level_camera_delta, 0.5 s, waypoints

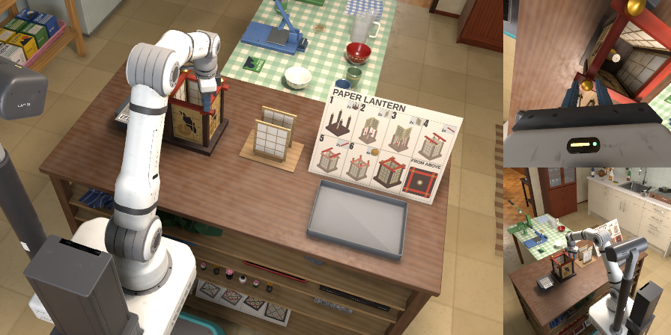R -77 1060 1152, 0 100 0, -23 0 97, 31. Base. Camera 1282, 5 76 64, 100 -6 0

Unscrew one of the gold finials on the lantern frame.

R500501500500597500469 B500500500
